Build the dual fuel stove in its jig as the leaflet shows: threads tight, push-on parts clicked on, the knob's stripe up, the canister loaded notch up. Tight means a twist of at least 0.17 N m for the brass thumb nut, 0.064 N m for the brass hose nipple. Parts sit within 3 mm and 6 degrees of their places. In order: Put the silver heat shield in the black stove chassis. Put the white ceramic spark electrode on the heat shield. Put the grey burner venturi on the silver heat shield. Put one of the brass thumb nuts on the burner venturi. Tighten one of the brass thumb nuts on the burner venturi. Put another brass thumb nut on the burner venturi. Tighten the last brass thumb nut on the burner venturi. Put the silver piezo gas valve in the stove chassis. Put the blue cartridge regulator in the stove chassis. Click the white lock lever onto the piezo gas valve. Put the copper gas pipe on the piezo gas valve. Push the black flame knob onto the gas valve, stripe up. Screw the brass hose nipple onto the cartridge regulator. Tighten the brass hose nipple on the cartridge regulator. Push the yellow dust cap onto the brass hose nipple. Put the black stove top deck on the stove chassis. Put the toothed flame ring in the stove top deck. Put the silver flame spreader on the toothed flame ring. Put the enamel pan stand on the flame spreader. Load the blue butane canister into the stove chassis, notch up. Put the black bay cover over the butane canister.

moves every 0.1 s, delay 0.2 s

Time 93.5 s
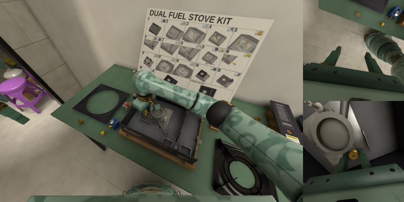C550 R493620329499600499444499417032e559574299 L394575295501600499594499466070e363534231 E500550

R500500499500479500500
R500500499500494500500
hold
hold
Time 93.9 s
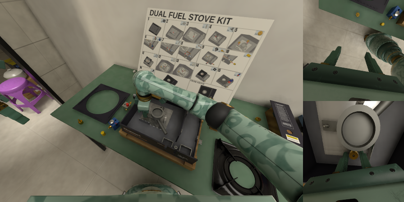C550 R493620329499600499489499401032e559576298 L394575295501600499594499466070e363534231 E500550

R500500500500501500485
hold
hold
hold
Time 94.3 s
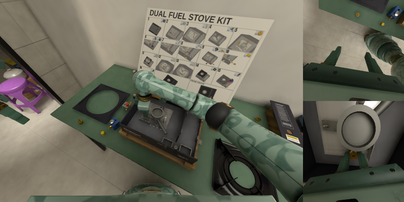C550 R493620329499600499489499401024e559576298 L394575295501600499594499466070e363534231 E500550

R500499500500511500492
R500499500500532500500e501499501
R500499500500548500500
R500499500500554500500
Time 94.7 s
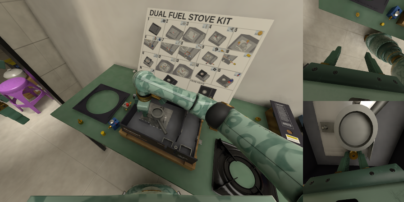C550 R493620329499600499478499403024e559575298 L394575295501600499594499466070e363534231 E500550

R500499500500554500500
R500499500500554500500
R500499500500554500500
R501499501500554500500e502496502
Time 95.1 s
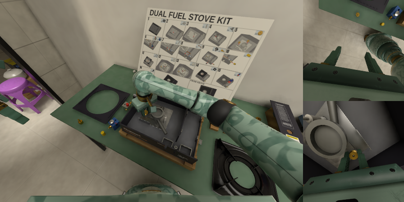C550 R493620329499600500411499455024e560572300 L394575295501600499594499466070e363534231 E500550

R501499501500554500500
R501499500500555501500
R501499500500554501500
R501499500500553500500
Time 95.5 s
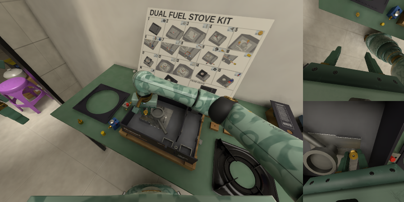C550 R493620329500600500402500522024e560571301 L394575295501600499594499466070e363534231 E500550

R501499500500554500500
R501499500499554500500
R501499500499554500500
R502499500500555500500
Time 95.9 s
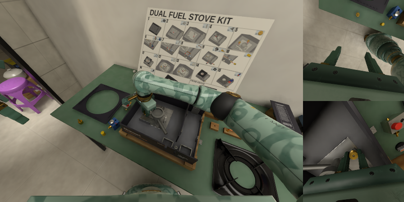C550 R493620329499600500446500584024e561568302 L394575295501600499594499466070e363534231 E500550

R502499499500554500500e502494502
R502499499499554500500
R501499499499554500500
R501499499500554500500
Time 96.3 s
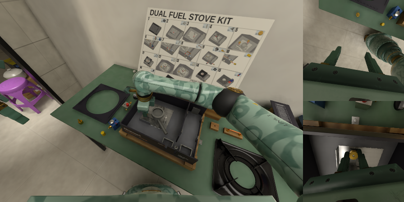C550 R493620329500600500531500595024e562564304 L394575295501600499594499466070e363534231 E500550

R501499499499554500500
R501499498499554500500
R501499498500553500500
R500499498500554501500
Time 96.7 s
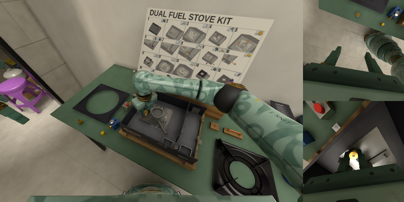C550 R494620329500600500589500545024e562560305 L394575295501600499594499466070e363534231 E500550

R500499498499554501500e501494502
R500499498499554501500
R500499498499555501500
R500499498500554500500
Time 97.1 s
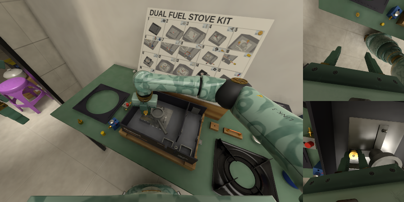C550 R494620329500600500597500478024e562557306 L394575295501600499594499466070e363534231 E500550

R499499498500542500500
R499499498500521500500
hold
hold
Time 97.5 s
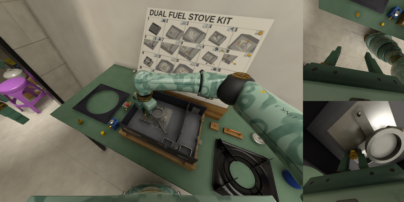C550 R494620329500600500563500422024e562553307 L394575295501600499594499466070e363534231 E500550

R499499498500500501510
R499499498500500501508
R500499499500499500500
hold
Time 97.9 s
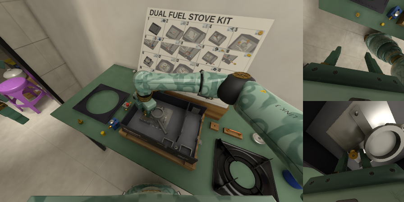C550 R494620329499600500561500421034e562553307 L394575295501600499594499466070e363534231 E500550

R500500500500496500500
R500500500500478500500
R500500500500458500500
R500499500500448500500
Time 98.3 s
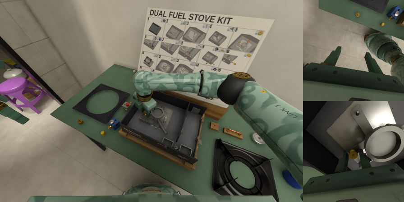C550 R494620329499600500571500429032e562554307 L394575295501600499594499466070e363534231 E500550

R500499500500447500500
R501500500501446500500
R501500499501446500500
R500500499501447500500e499512496
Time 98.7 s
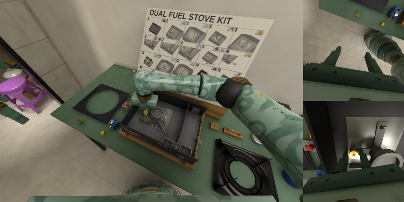C550 R493620329499600499599501489032e562556306 L394575295501600499594499466070e363534231 E500550

R500500499500446499500
R500500500500446499500
R500500500501445500500
R500500500501447500500
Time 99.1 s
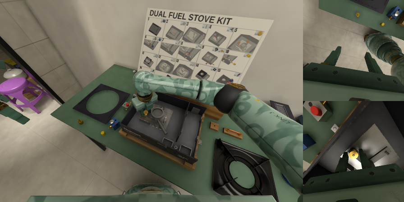C550 R494620329500600499578501563032e562561305 L394575296501600499594499466070e363534231 E500550

R501499500501446500500
R500499500500446500500
R500500499500446499500
R500500499501445500500e498511496
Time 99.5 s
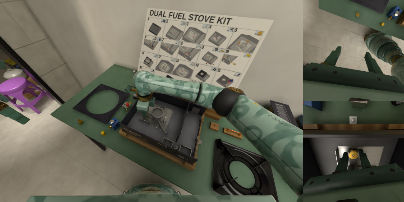C550 R494620329499600500511500599032e562564304 L394575296501600499594499466070e363534231 E500550

R501500500501445500500
R501500500500446500500
R500499500500446500500
R500500499501446500500
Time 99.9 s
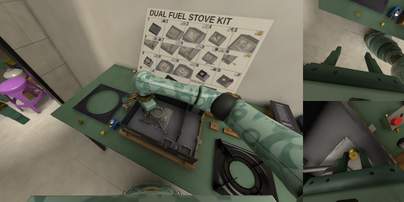C550 R494620329499600500437500578032e561568302 L394575296501600499594499466070e363534231 E500550

R500500500501446500500
R500500499501446500500
R500499499500446500500e497509496
R500499500500446500500
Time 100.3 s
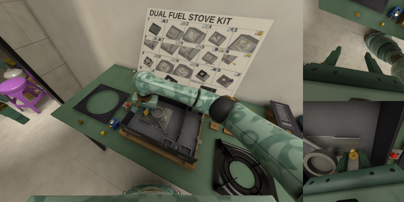C550 R494621329499600499401499510032e561570301 L394575296501600499594499466070e363534231 E500550

R500500500501446500500
R500500500501445500500
R500500499501446500500
R500500499500446500500
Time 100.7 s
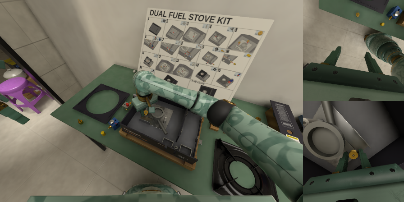C550 R493620329499600500429499429032e559574299 L394575295501600499594499466070e363534231 E500550

R501499500500449500500
R501499500500468500500
R500500499500488500500
hold
